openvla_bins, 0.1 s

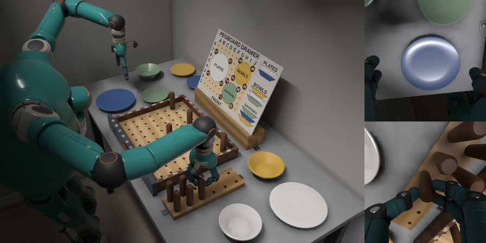R 67 202 1134, 1 78 62, -92 -23 31, 15, tips 0 -16 145, 12 17 146, -12 15 146. L -284 -251 1622, 2 78 62, 32 59 -74, 126, tips 0 75 145, 12 -74 147, -12 -74 147. Base. Camera 974, -2 -78 -62

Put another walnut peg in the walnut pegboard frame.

128 123 124 128 128 128 1 128 128 128 128 128 128 128 128 128 128 128 128 128 128 128 255 128 128 128 128 128 128 128 128 128 128 128 128
